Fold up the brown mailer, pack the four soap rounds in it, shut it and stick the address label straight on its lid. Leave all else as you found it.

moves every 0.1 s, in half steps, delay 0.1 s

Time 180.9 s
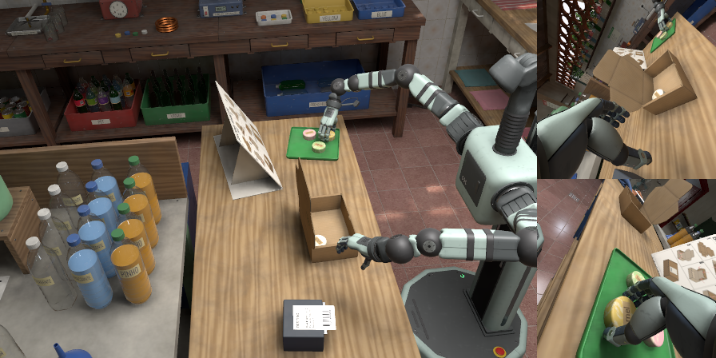C541 R549809667500600500448500415051t513507604i518571605m503572606r489573603e619737656 L547770470478597514562524425061t512498605i518424605m503424605r489424602e640720432

Rt500506500i500498500r500496500
Rt500513499i500494499m500497499
Rt501519498i500492499m500495499
Rr500497499
Rt501518497i499490499m501492499
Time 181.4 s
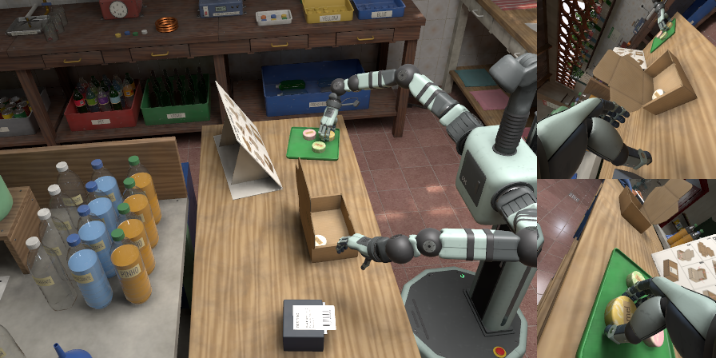C541 R549809667500600500448500415047t513509604i518568605m503571605r489567603e619737656 L547770470478597514562524425061t512498605i518424605m503424605r489424602e640720432

hold
hold
R503452494t500518498
R501410486500498500500
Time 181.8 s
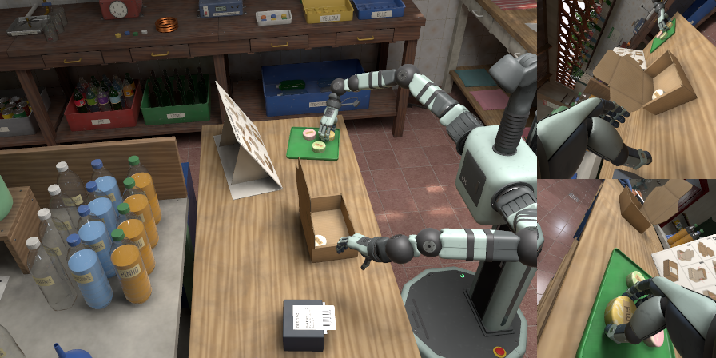C541 R549809667500600500448500415047t513510604i518568605m503571605r489566602e619737656 L547770470478597514562524425061t512498605i518424605m503424605r489424602e640720432

R502400460500494500500
R504418434500492500500
R504436414500490500500
R501450402500488500500
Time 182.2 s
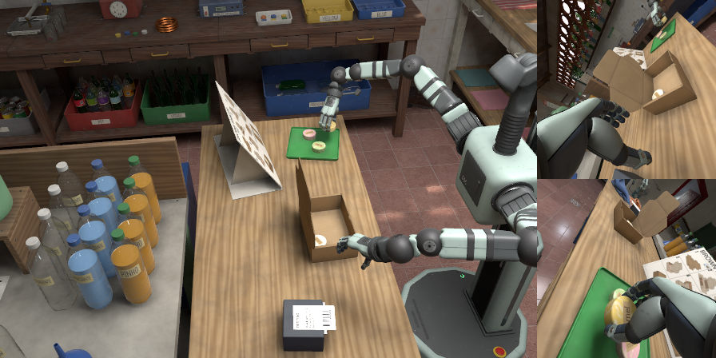C541 R549791660500600500451500413047t513509605i518567605m503571605r489566602e622724653 L547770470478597514562525425061t512498605i518424605m503424605r489424602e640720432

R500468394500486500500
R498482389500486502500
R498490387500486502500e493472469
R498494387500486500500t499518497i500491499m500493499e487478471
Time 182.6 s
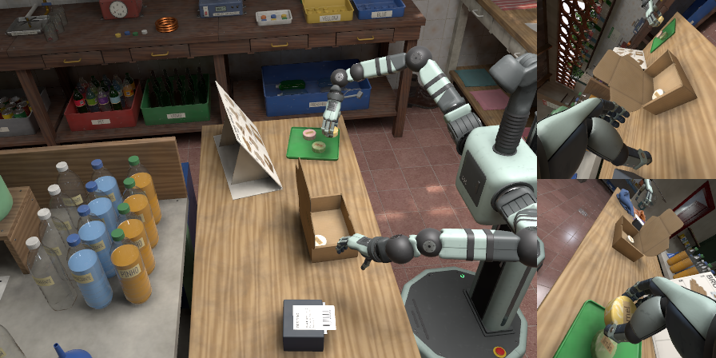C541 R549784638500600500459500409047t513509605i518567605m503571605r489566602e623713645 L547771470478597514562524425061t512498605i518424605m503424605r489424602e640720432

R499496385500484500500
R499496385500484500500
R496496387498486502500
R496496389498486502500
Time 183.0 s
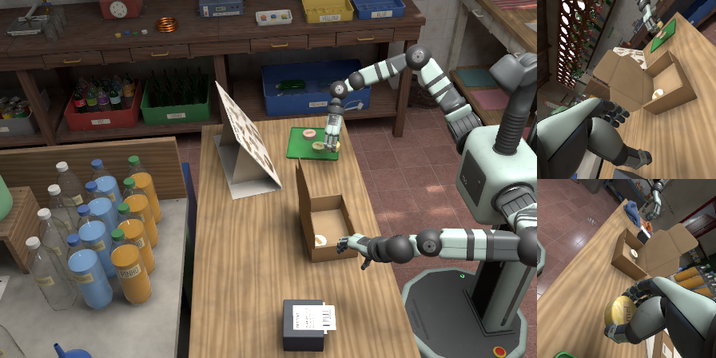C541 R548783613500600501470501405047t513510605i518567605m503571605r489566602e620708638 L547771470478597514562524425061t512498605i518424605m503424605r489424602e640720432

R498496387500486500500
R498494387500486500500
R498494387500486502500
R498496387498486502500
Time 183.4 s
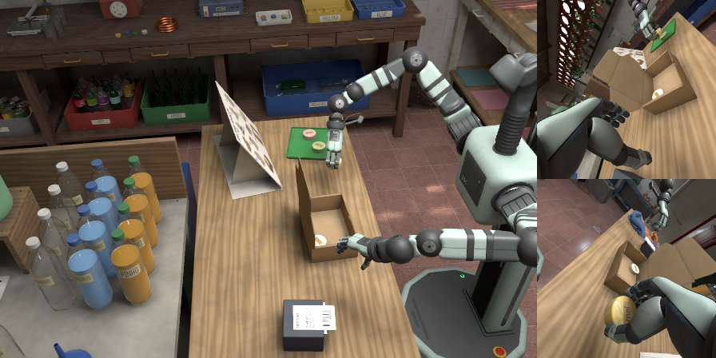C541 R546782589499600501480501402047t513510604i518567605m503571605r489566602e614706628 L547771470478597514562524425061t512498605i518424605m503424605r489424602e640720432

R498496387498486500500
R496496389500486500500
R496496389500484502500
R498496389498486502500
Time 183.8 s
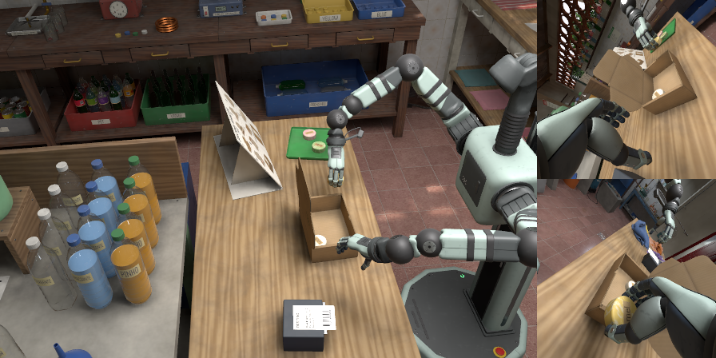C541 R545782565499600501490501400047t513510604i518567605m503571605r489566602e607706616 L547771470478597514562525425061t512498605i518424605m503424605r489424602e640720432

R498494389498486500500
R498496391500486500500
R498500393500486502500
R497510403500488502500
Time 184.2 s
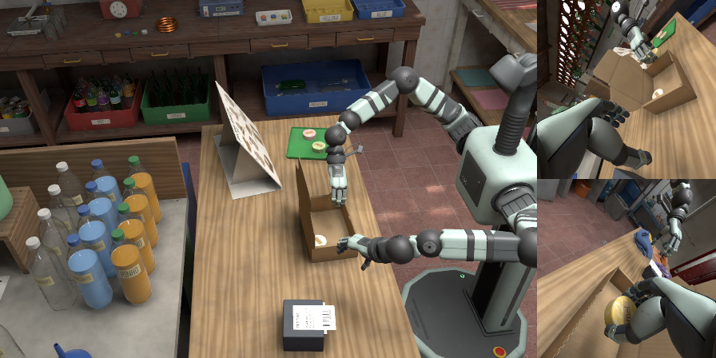C541 R544781540499600501501501400047t513510604i518567605m503571605r489566602e600710601 L547771470478597514562525425061t512498605i518424605m503424605r489424602e640720432

R497534427498490500500
R496560455498494500500
R496584480
R496596496
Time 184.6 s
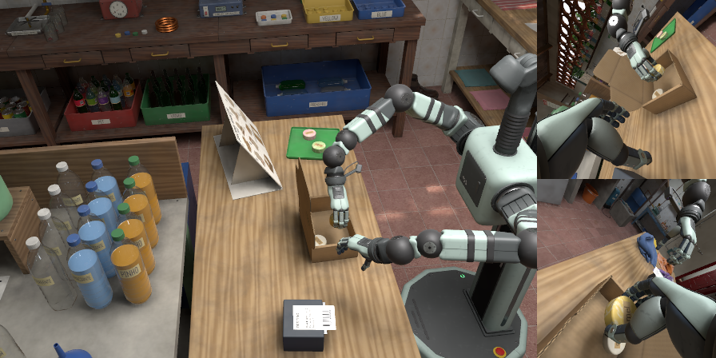C541 R543789523499600500509500400047t513510604i518567605m503571605r489566602e594719589 L547771470478597514562525425061t512498605i518424605m503424605r489424602e640720432

R500588502
R502570504
R504538502
hold
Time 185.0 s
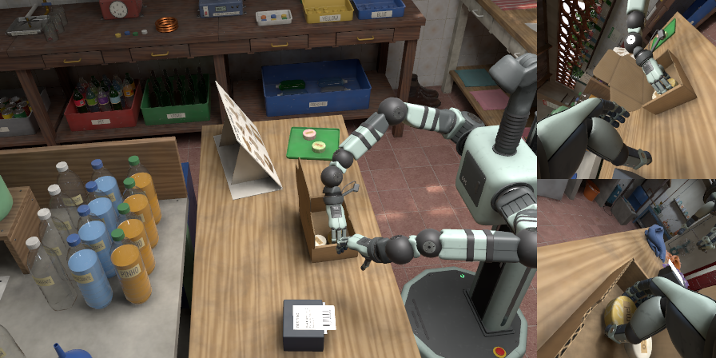C541 R542807523499600500509500400047t513510604i518567605m503571605r489566602e590729586 L547771470478597514562525425061t512498605i518424605m503424605r489424602e640720432

R502498502
hold
Rt499514498i499493499m501495499r501498500
Rt500505500i500498500m500498500r500499500
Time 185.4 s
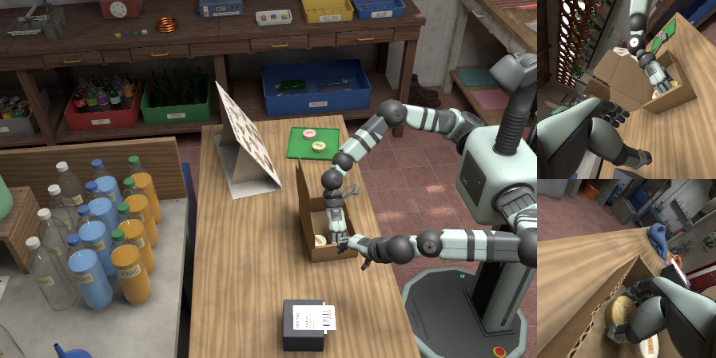C541 R542809523498600500509500400047t513509604i518567605m503571605r489566602e590729586 L547771470478597514562525425061t512498605i518424605m503424605r489424602e640720432

Rt500499500i500501500m500501500r500501500
hold
Ri500501500m500501500r500501500
Rt500499500i500501500m500501500r500502500
